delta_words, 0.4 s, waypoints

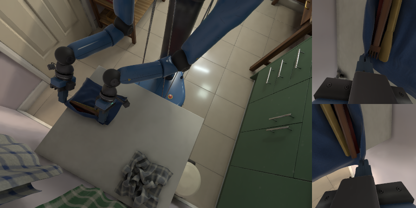R -403 698 229, -31 72 -62, -32 -69 -65, 2. L -203 696 133, -31 72 -62, 32 69 64, 3. Base. Camera 1521, 8 95 30, 100 -8 0

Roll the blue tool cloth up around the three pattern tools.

R right 1 down 1 away 2 tipnear 1 close 2 L down 1 away 1 tipnear 1 tipleft 1 close 3 B500500500
